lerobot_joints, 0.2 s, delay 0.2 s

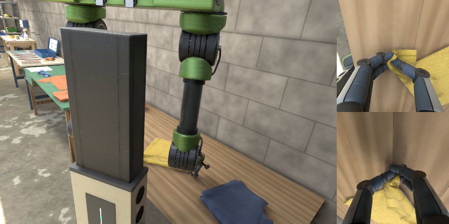R joints -7 -18 85 -44 -28 -117, 400 -219 30, 17 0 -99, -91 37 -15, 0, tips 0 -4 141, 12 0 143, -12 8 145. L joints 9 -18 85 48 -34 106, 398 220 30, 16 0 -99, 85 -50 14, 0, tips 0 5 142, 12 -5 144, -12 -5 144. Torso joints 836. Base. Camera -633 -384 850, 87 31 -39, 36 -93 7
{"right_j1.pos": -7.2, "right_j2.pos": -18.1, "right_j3.pos": 84.9, "right_j4.pos": -44.1, "right_j5.pos": -27.8, "right_j6.pos": -116.9, "right_grip.pos": 0, "right_thumb_x.pos": 0.0, "right_thumb_y.pos": -3.7, "right_thumb_z.pos": 141.4, "right_index_x.pos": 11.5, "right_index_y.pos": 0.5, "right_index_z.pos": 142.8, "right_middle_x.pos": -11.5, "right_middle_y.pos": 7.8, "right_middle_z.pos": 145.1, "left_j1.pos": 8.9, "left_j2.pos": -17.6, "left_j3.pos": 84.6, "left_j4.pos": 48.5, "left_j5.pos": -34.2, "left_j6.pos": 106.2, "left_grip.pos": 0, "left_thumb_x.pos": 0.0, "left_thumb_y.pos": 5.3, "left_thumb_z.pos": 141.7, "left_index_x.pos": 11.5, "left_index_y.pos": -5.4, "left_index_z.pos": 143.6, "left_middle_x.pos": -11.5, "left_middle_y.pos": -5.2, "left_middle_z.pos": 143.7, "t1.pos": 835.6, "forward.pos": 0.0, "left.pos": 0.0, "turn_left.pos": 0.0}

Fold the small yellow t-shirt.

{"right_j1.pos": -6.6, "right_j2.pos": -16.7, "right_j3.pos": 84.7, "right_j4.pos": -38.0, "right_j5.pos": -30.9, "right_j6.pos": -124.1, "right_grip.pos": 23, "right_thumb_x.pos": 0.0, "right_thumb_y.pos": -24.6, "right_thumb_z.pos": 145.9, "right_index_x.pos": 11.5, "right_index_y.pos": 21.2, "right_index_z.pos": 147.0, "right_middle_x.pos": -11.5, "right_middle_y.pos": 21.9, "right_middle_z.pos": 147.0, "left_j1.pos": 8.7, "left_j2.pos": -16.3, "left_j3.pos": 84.1, "left_j4.pos": 43.7, "left_j5.pos": -36.4, "left_j6.pos": 111.5, "left_grip.pos": 23, "left_thumb_x.pos": 0.0, "left_thumb_y.pos": 24.7, "left_thumb_z.pos": 145.3, "left_index_x.pos": 11.5, "left_index_y.pos": -21.9, "left_index_z.pos": 146.7, "left_middle_x.pos": -11.5, "left_middle_y.pos": -23.1, "left_middle_z.pos": 146.3, "t1.pos": 835.6, "forward.pos": 0.0, "left.pos": 0.0, "turn_left.pos": 0.0}
